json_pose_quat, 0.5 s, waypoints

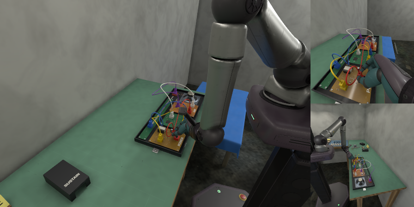R 407 43 52, 62 -16 -77, -19 -98 6, 5, tips 15 33 124, 16 60 125, 7 45 64, -10 42 57, -22 41 52. Base. Camera 362 635 557, 19 -82 -53, -97 -25 4
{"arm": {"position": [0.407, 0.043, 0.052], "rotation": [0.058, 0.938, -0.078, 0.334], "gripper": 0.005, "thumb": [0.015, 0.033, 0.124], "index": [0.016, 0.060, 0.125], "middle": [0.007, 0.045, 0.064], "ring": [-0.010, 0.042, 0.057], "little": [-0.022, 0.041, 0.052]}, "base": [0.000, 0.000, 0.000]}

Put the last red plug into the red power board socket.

{"arm": {"position": [0.407, 0.044, 0.053], "rotation": [0.030, 0.991, -0.098, 0.085], "gripper": 0.000, "thumb": [0.016, 0.038, 0.123], "index": [0.017, 0.054, 0.123], "middle": [0.007, 0.045, 0.066], "ring": [-0.010, 0.042, 0.058], "little": [-0.021, 0.041, 0.052]}}
